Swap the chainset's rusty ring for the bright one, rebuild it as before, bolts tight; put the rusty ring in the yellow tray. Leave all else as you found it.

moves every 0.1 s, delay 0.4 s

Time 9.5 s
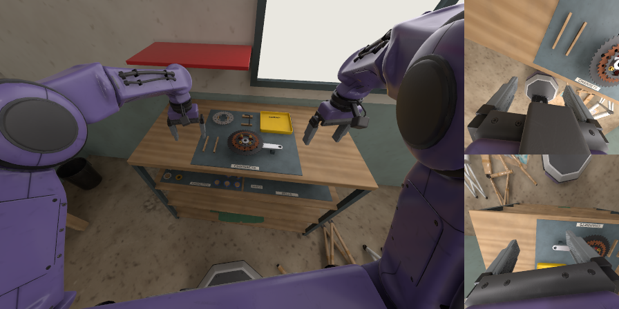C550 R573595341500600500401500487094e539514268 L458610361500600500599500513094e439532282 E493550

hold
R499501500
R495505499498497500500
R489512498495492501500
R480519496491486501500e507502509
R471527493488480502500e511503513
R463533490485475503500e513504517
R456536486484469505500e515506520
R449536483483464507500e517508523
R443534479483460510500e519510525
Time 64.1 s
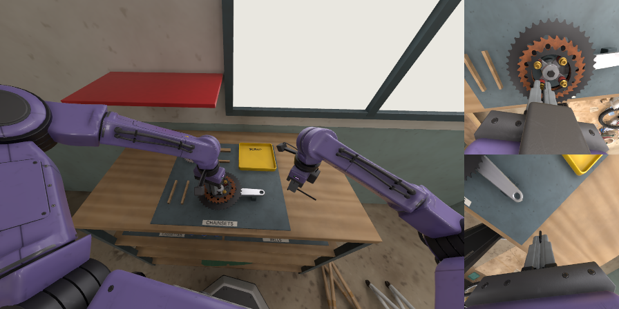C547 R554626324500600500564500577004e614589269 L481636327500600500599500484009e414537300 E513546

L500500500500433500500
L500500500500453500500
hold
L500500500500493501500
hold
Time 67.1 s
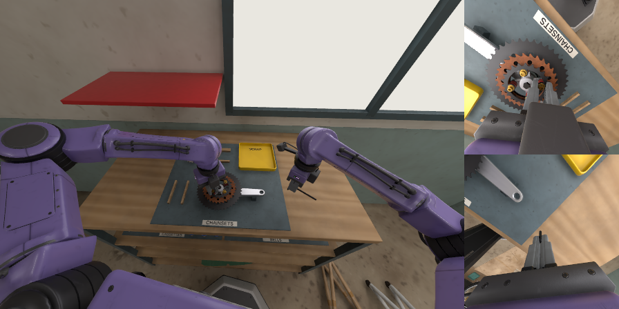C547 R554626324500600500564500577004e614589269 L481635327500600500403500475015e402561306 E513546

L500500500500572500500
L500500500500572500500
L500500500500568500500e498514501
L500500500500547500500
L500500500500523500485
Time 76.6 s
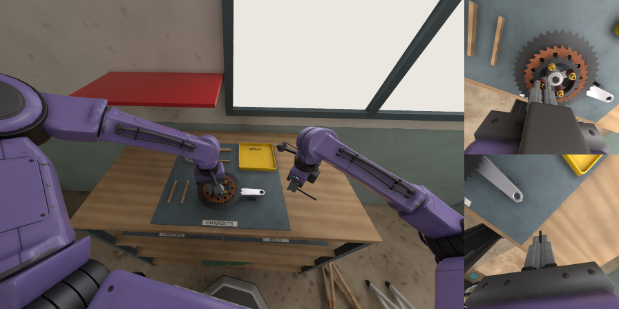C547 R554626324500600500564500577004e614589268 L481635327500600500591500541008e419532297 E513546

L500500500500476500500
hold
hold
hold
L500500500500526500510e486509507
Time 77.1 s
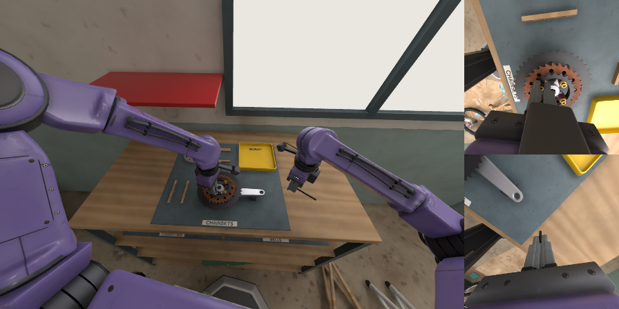C547 R554626324500600500564500577004e614589269 L481635327500600500528500596008e429524292 E513546

L500500499500550500507
L500500500500567500500e467524517
L499500500500571500500
L499500501500572500500e470529515
L500500500500572500500
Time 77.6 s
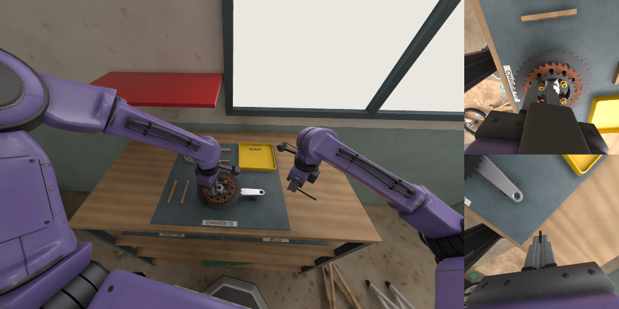C547 R554626324500600500564500577004e614589269 L481635327500600500551500586015e426526293 E513546

L501500500500572500500e477529512
L500500500500572500500
L500500500500572500500e481527510
L499500500501572500500
L500500500501572500500e486525507
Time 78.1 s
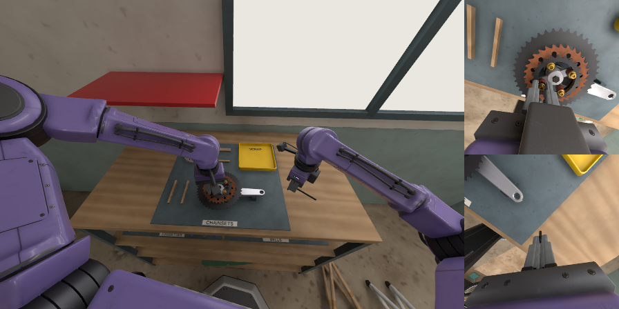C547 R554626324500600500564500577004e614589269 L481635327500600500600500493015e413538299 E513546

L500500500500572500500
L500500500500572500500e490523506
L500500500500572500500
L500500500500572500500e491521505
L500500500501572500500
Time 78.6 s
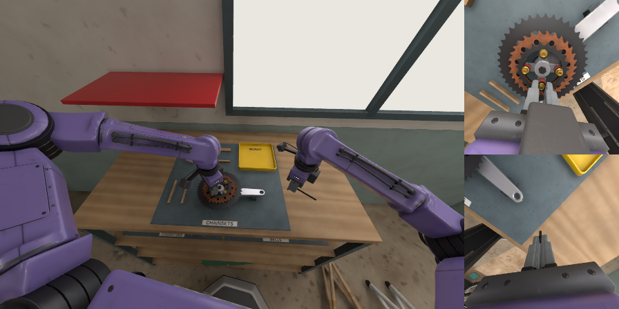C547 R554626324500600500564500577004e614589269 L481635327500600500538500407015e406549303 E513546

L500500500501571500500e493520503
L500500499500572500500
L500500499500572500500e496519503
L500500500500572500500
L500501500500572500500
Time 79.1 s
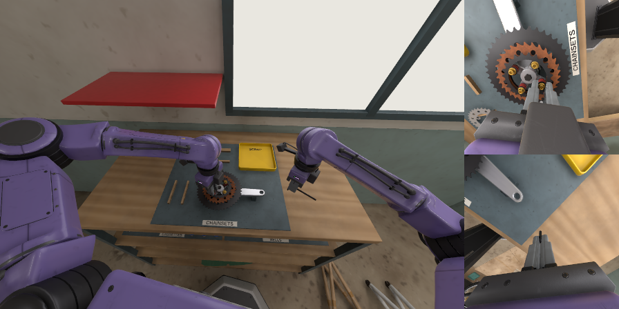C547 R554626324500600500564500577004e614589268 L481635327500600500433500425015e403558305 E513546

L500500500501572500500e497517502
L500500500500572500500
L500500500500572500500
L500500500500572500500e497516501
L500500500500568500500
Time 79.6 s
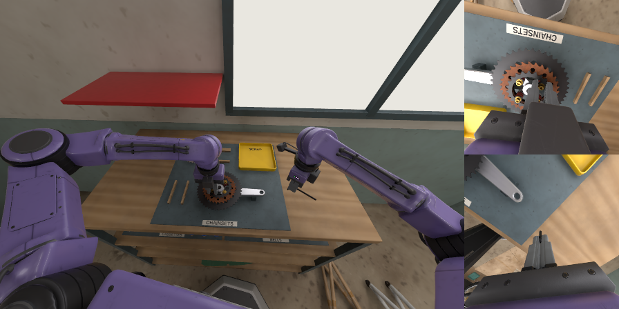C547 R554626324500600500564500577004e614589269 L481635327500600500404500527015e401565306 E513546

L500500499500547500500
L500500500500524500485
L500500500500506500500
L500500500500495500500
L500500500500474500500
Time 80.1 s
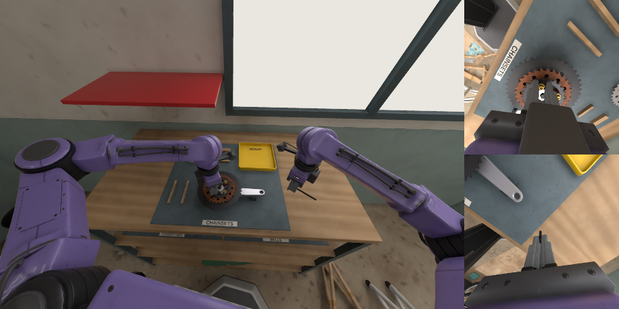C547 R554626324500600500564500577004e614589269 L481635327500600500473500596015e400571307 E513546

L500500500500452500500e499493499
L500500500500436500500
L500500500500430500500
L500500500500428500500e501484498
L500500500500427500500
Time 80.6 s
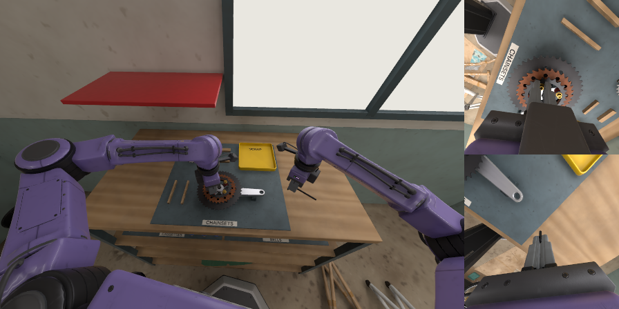C547 R554626324500600500564500577004e614589269 L481635327500600500454500589009e400570307 E513546

L500500500500427500500e502486498
L500500500500427500500
L500500500500428500500
L500500500500428500500e504483497
L500500500500427500500
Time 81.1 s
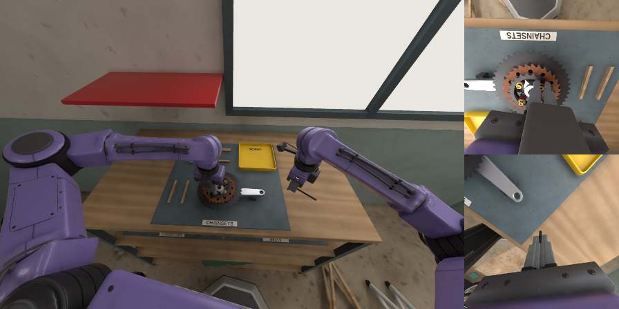C547 R554626324500600500564500577004e614589269 L481635327500600500400500498009e401563306 E513546

L500500500500427500500e505483497
L500500500500427500500
L500500500500428500500e508481496
L500500500500427500500
L500500500500427500500e510479495
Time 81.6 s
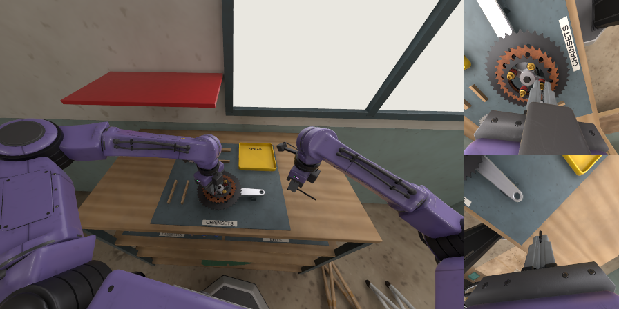C547 R554626324500600500564500577004e614589269 L481635327500600500458500409009e403555305 E513546

L500500500500427500500
L500500500500428500500e512477493
L500500500500428500500
L500500500500428500500e517476491
L500500500500427500500
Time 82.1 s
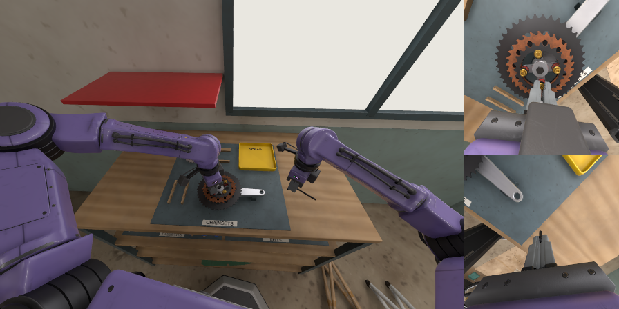C547 R554626324500600500564500577004e614589269 L481635327500600500564500423009e408546302 E513546

L500500500500427500500e522474489
L500500499500427500500
L500500499500428500500e527475487
L500500499500428500500
L500500500500432500500e529478485
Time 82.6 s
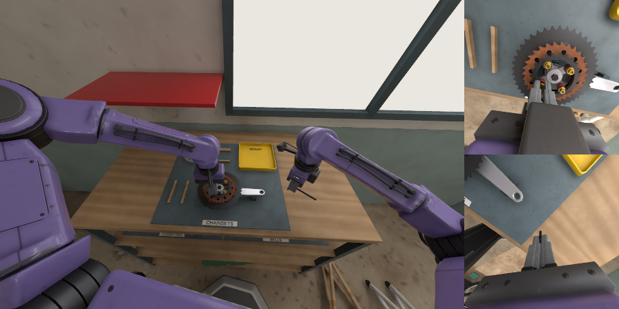C547 R554626324500600500564500577004e614589269 L481635327500600500597500525009e416534298 E513546

L500500500500452500500
L500500500500476500500
hold
hold
hold
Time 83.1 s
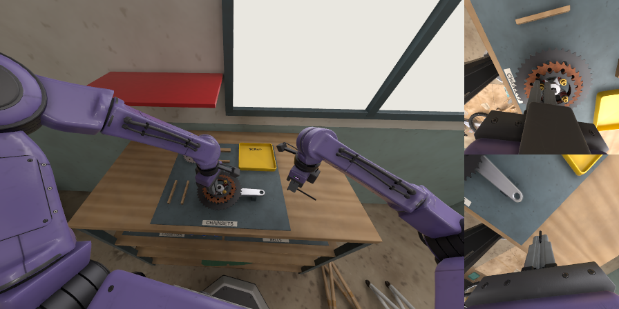C547 R554626324500600500564500577004e614589269 L481635327500600500528500596009e428524292 E513546

L500500500500525500510
L500500500500550500507e476517512
L500500500500568500500
L499500500500571500500e468527516
L499500500500572500500
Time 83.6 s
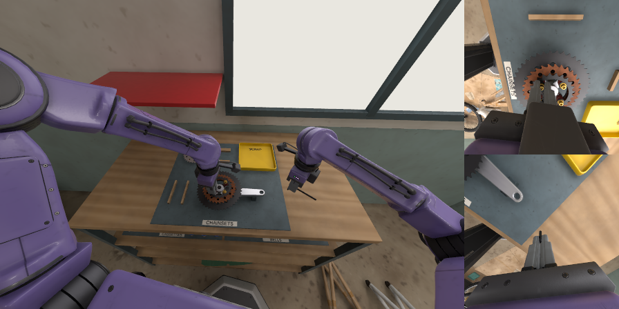C547 R554626324500600500564500577004e614589269 L481635327500600500529500596010e428524292 E513546

L500500500500572500500e473529514
L500500500500572500500
L500500500500572500500e479528511
L500500500500572500500
L500500500500572500500e484526508
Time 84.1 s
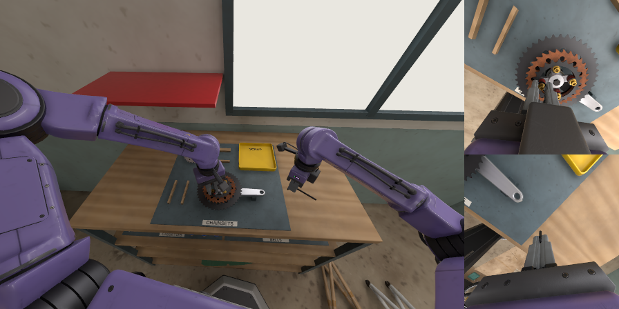C547 R554626324500600500564500577004e614589268 L481635327500600500595500530016e418533297 E513546

L500500500500572500500
L500500500500572500500e488525507
L500500500500573500500
L500501500500573500500
L500501500500572500500e490521504
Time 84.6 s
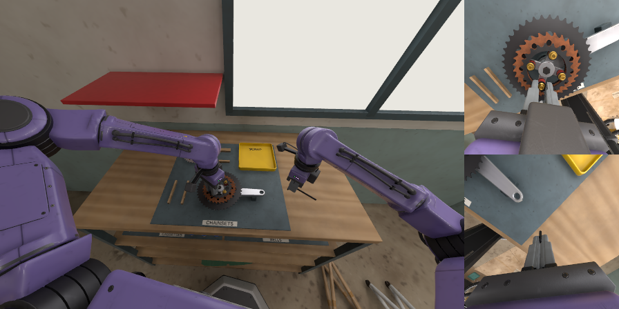C547 R554626324500600500564500577004e614589269 L481635327500600500569500428016e409545302 E513546

L500500499500572500500
L500500500500572500500
L500500500500573500500e494518503
L500500500500572500500
L500500500500572500500
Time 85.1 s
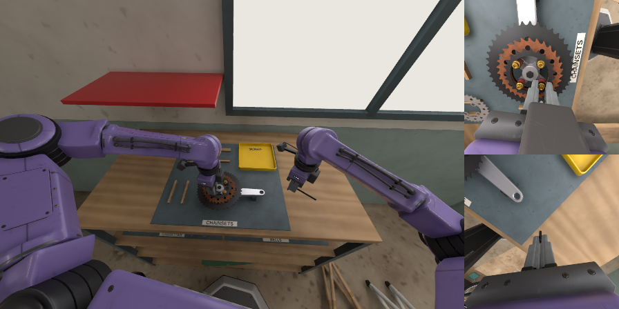C547 R554626324500600500564500577004e614589269 L481635327500600500455500411016e403556305 E513546

L500500500500572499500e496518502
L500500500500573499500
L500500500500573500500
L500500499501573500500e497516501
L500500499500572500500
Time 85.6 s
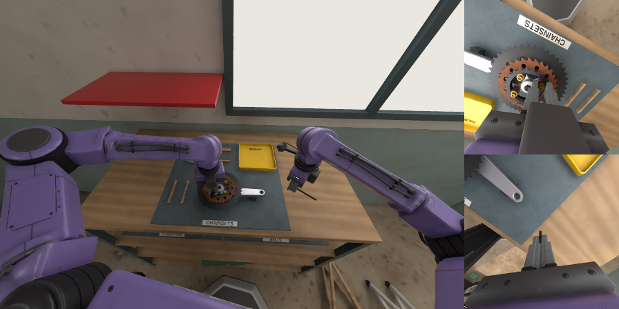C547 R554626324500600500564500577004e614589269 L481635327500600500400500502016e401564306 E513546

L500500499500568500500
L500500500500547500500
L500500500500524500484
L500500500500506500500
L500500500500495500500e499503500
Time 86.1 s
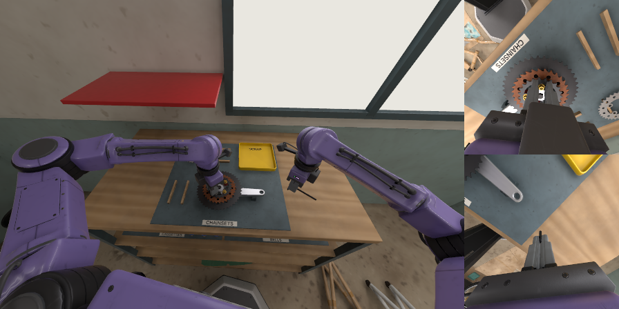C547 R554626324500600500564500577004e614589269 L481635327500600500458500591016e400570306 E513546

L500500500500474500500e500499500
L500500500500452500500
L500500500500436500500
L500500500500430500500e502486499
L500500500500428500500
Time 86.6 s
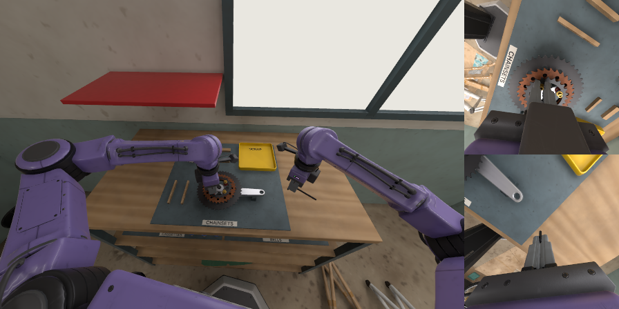C547 R554626324500600500564500577004e614589269 L481635327500600500468500595008e400572307 E513546

L500500500500427500500
L500500500500427500500e503484498
L500500500500427500500
L500500500500428500500e504485498
L500500500500428500500
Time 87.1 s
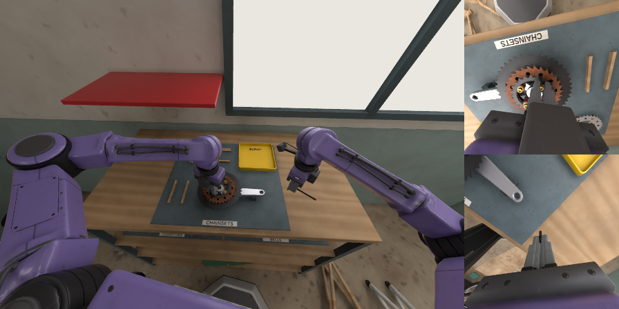C547 R554626324500600500564500577004e614589269 L481635327500600500402500519008e401565306 E513546

L499500500500427500500e505483497
L499500500500427500500
L499500500500427500500e507482496
L499500500500428500500
L499500500500428500500e509480496
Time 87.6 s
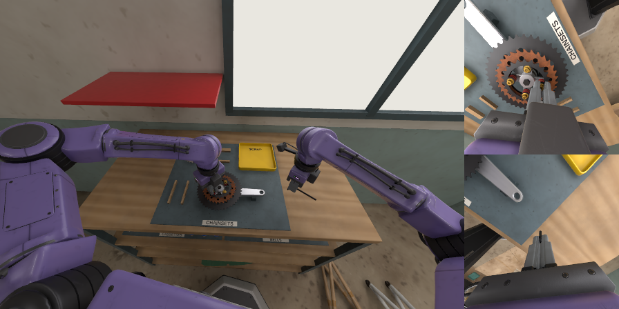C547 R554626324500600500564500577004e614589269 L481635327500600500440500420008e403558305 E513546

L499500500499427500500
L499500500499427500500e512478495
L499500499499427500500
L499500499500428500500e515476492
L500500499500428500500
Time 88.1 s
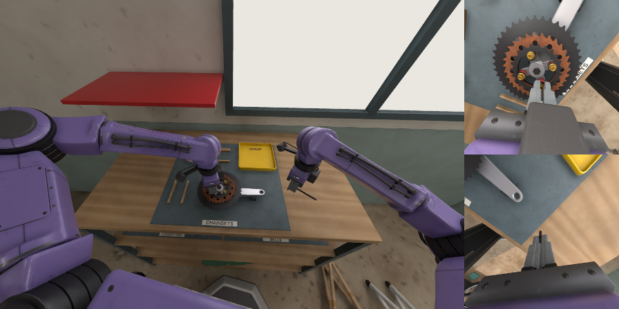C547 R554626324500600500564500577004e614589269 L481635327501600500547500411008e406549303 E513546

L500500499499427500500e520475490
L500500499499427500500e522475489
L500499499499427500500
L500499499500428500500e527473486
L500497499500428500500
